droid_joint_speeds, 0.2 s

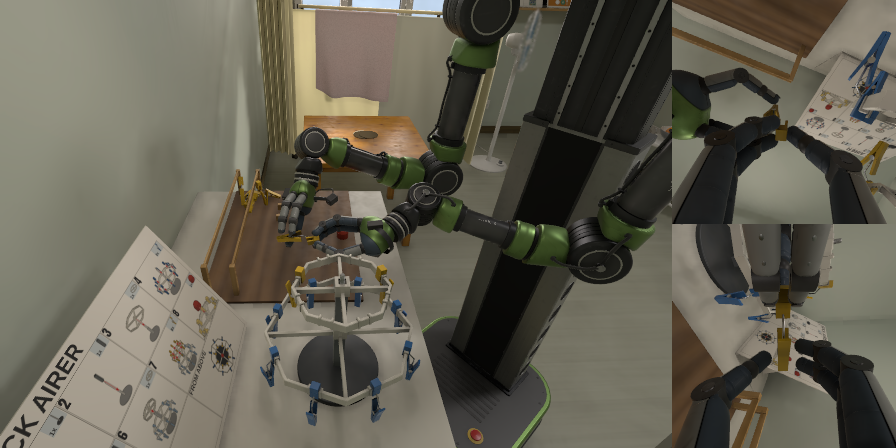R joints 34 -4 115 35 -97 -64, 525 -289 170, 76 61 -24, 18 15 97, 25, tips 0 -22 145, 12 20 146, -12 20 146. L joints -61 4 95 -67 -66 -11, 487 -225 173, 76 -63 -15, 58 77 -27, 6, tips 0 10 145, 12 -13 146, -12 -13 146. Torso joints 640. Base. Camera 869 262 662, -53 -61 -58, -77 64 3

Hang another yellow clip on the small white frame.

[0.00, 0.00, 0.00, 0.00, 0.00, 0.00, 0.78, 0.000, 0.000, 0.000, 0.000, 0.000, 0.000, 0.000, 0.000, 0.000, 0.00, 0.00, 0.00, 0.00, 0.00, 0.00, 1.00, 0.000, 0.000, 0.000, 0.000, 0.005, -0.003, 0.000, 0.005, 0.000, 0.000, 0.000, 0.000, 0.00]
